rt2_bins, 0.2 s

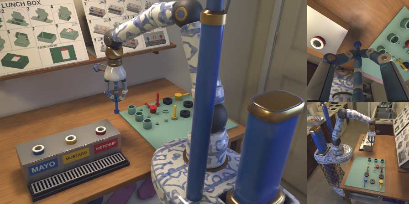R 465 143 205, 0 0 -100, 4 -100 0, 7, tips 0 -11 146, 11 6 146, -9 5 147. Base. Camera -550 630 790, 73 -49 -47, -54 -84 2

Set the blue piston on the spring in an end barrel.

0 120 164 133 128 128 128 255 128 128 128 128 128 128 128 128 128 128 128 128
